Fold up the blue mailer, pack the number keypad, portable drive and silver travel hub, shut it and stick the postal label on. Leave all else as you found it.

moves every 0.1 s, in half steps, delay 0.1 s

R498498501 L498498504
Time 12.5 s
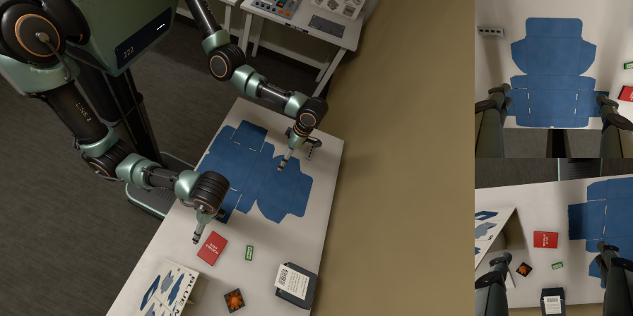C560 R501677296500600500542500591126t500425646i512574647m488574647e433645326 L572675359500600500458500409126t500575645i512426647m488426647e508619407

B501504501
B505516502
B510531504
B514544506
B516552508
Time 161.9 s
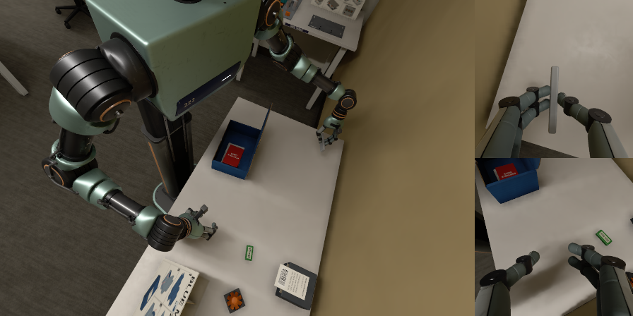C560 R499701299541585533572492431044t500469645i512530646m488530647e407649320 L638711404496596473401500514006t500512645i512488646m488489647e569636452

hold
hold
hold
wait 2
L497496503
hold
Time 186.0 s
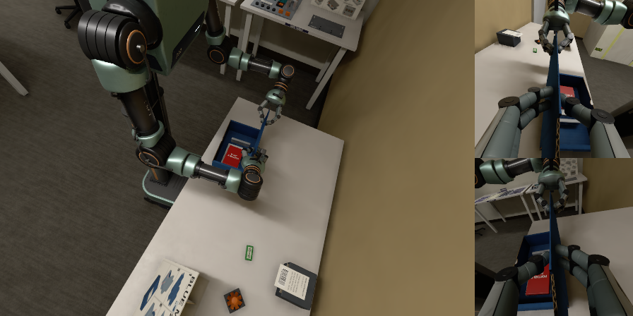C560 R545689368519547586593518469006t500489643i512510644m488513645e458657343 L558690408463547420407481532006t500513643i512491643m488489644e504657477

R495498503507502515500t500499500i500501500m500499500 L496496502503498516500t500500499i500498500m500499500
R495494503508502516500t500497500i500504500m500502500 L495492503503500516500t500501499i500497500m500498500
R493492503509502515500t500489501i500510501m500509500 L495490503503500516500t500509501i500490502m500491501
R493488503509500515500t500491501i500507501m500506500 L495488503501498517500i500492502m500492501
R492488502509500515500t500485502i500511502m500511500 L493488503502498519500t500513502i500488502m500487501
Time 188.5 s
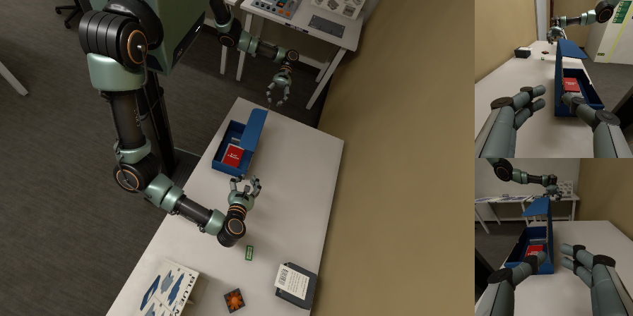C560 R536688336530534589595500468020t500481644i512517645m488518645e450649320 L571688438470534411405500532026t500522646i512479647m488479647e512649499

L495498503
R496496502 L495498503
Rt500499500
R498498501
hold
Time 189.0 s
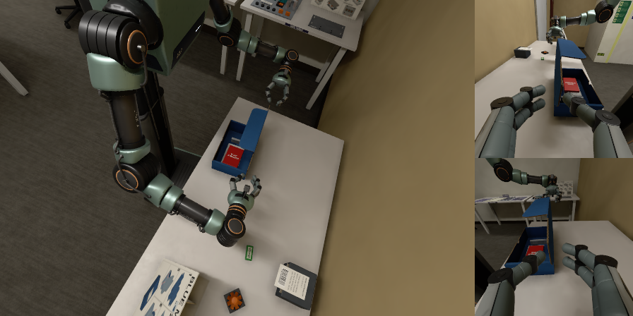C560 R536688336530534589595500468026t500478645i512521646m488521646e450649320 L571688438470534411405500532026t500522646i512479647m488479647e511649500

hold
R501504517t500501500i500499500m500499500 L490504487t500498499i500502499m500502499
R503510534t500506498i500496499m500496499 L481510473t500494498i500504499m500504499
R503512540t500502500i500499500m500498500 L479512468t500498500i500502500m500502500
R503512540t500507498i500495499m500495499 L479510468t500495499i500504499m500503499
R505512540t500500501i500499500m500499500 L479510470t500502501i500499501m500499501
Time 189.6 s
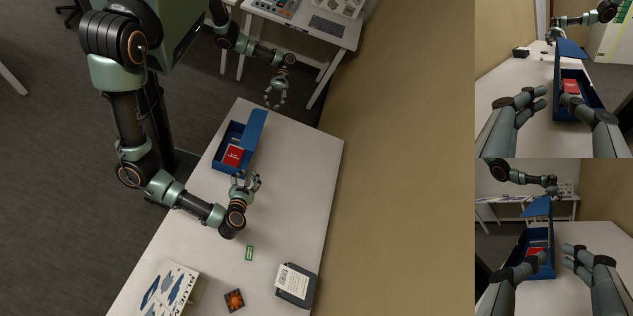C560 R537691344530534589595500468019t500482644i512518646m488518646e450652325 L567691432470534411405500532019t500519645i512482646m488482646e508652496

R503510536t500505499i500496499m500496499 L480512472t500498501i500503501m500503501
R502506523t500502502i500497501m500497501 L487506482t500497501i500503501m500503501
Rt500503501 L495500494i500505500m500505500
Rt500503501i500497501m500497501 Lt500495500i500506500m500506500
Rt500505500i500496500m500495500 Lt500495500i500506500m500505500
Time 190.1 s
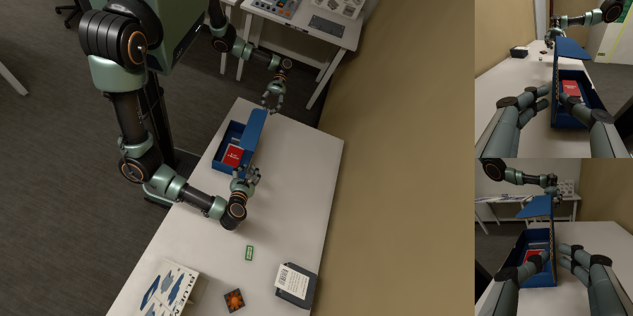C560 R538693349530534589595500468011t500486645i512514647m488514647e450653328 L565693428470534411405500532011t500515646i512487647m488486647e506653494

Rt500505500i500495500m500495500 Lt500495500i500506500m500505500
Rt500505500i500495500m500495500 Lt500495500i500506500m500506500
Rt500505500i500495500m500495500 Lt500495500i500506500m500506500
R495498503500504500500t500502500i500495500m500495500 L496498502500496500500t500499500i500502500m500503500
R485500507500526500500i500499499m500498499 L486500504500474500500t500493497i500506497m500505498
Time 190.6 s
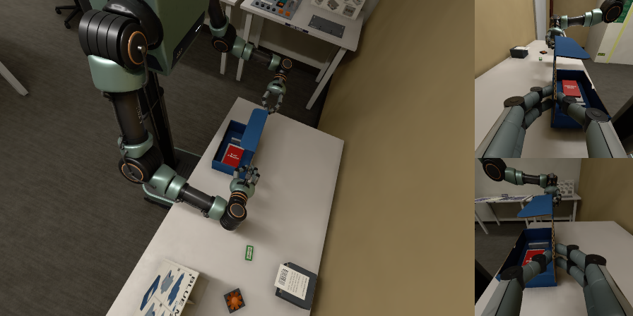C560 R538693349531534589594500467000t500491646i512509647m488509647e449653328 L565692428471534411405500531000t500510646i512493648m488492648e505653494

R474500514500548500500t500508496i500494497m500494497 L471500504500452500500t500486493i500511494m500509495
R464498521500558500500t500515492i500490495m500489494 L458498504500442500500t500482490i500514493m500513493
R465498525500562500500t500518490i500488494m500485493 L456498500499438498500i500512494m500514493
R475496527502560499500m500484492 L462498493497438499500i500513494m500516492
R482498533502560499500t500515492m500483492 L466500485498438501500t500484492m500517492
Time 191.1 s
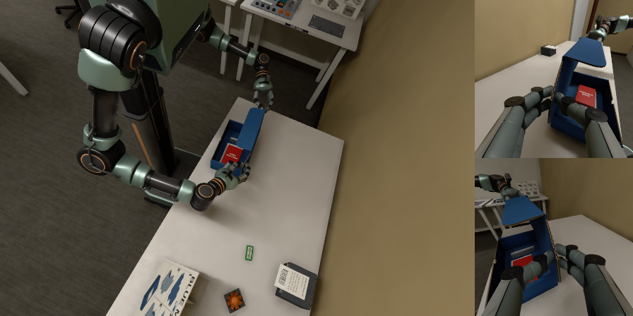C560 R532693352566535566571500429000t500494644i512508646m488510647e423651332 L558693429513535407401501487000t500507644i512494646m488491647e481652507

R485498540501560497500i500487495 L465498477498440501500t500485493i500515493
R488498545501558497500t500514493i500486494m500484493 L462500471497444499500
R495498551502550499500 L465500463497450499500m500514494
R501500550500538500500i500485493m500487495 L472500458500462500500
R506500532500522500500 L485502467501478502500
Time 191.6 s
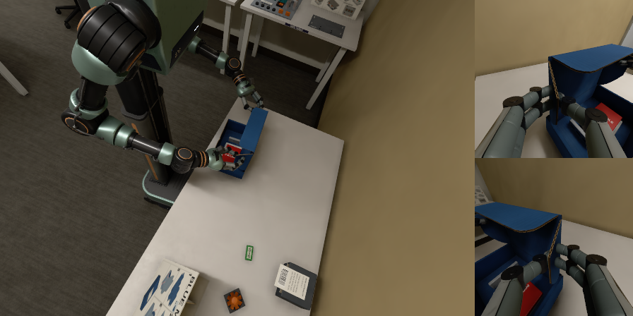C560 R529692362591534523524500403000t500492645i512511646m488507645e405647370 L549692423559534426422500438000t500509646i512491647m488495645e444648489

Lt500482491m500510496
R506500508t500517490m500489495 L500502491
hold
hold
R501500511502496495500t500512494i500488496m500492497 L496502491497504497500t500487493i500513495m500508497
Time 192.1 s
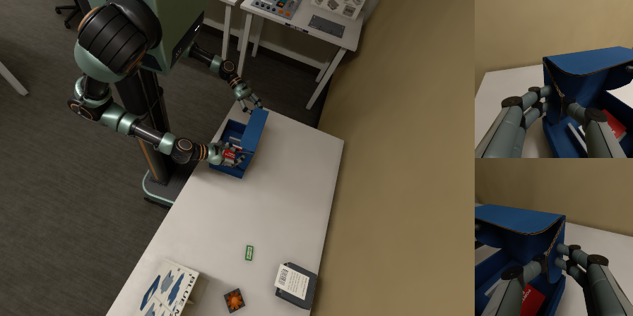C560 R529692363592534519520500402000t500492645i512511646m488507645e405646375 L549692421562534429425500434000t500509646i512490647m488494646e441647485

R499500512505496491500t500503498i500496499m500498499 L493502490491504495500t500496498i500504499m500502499
R499500512506496489500t500499500i500501500m500501500 L491502491490504493500t500501500i500499500m500499500
R498498510505496487500 L492500493490504493500
R497498508503498488500t500499500i500501500m500501500 L490498493490504493500t500502500i500500499m500499500
R496498506504496489500i500499500m500499500 L492498497489504494500t500500499m500501499
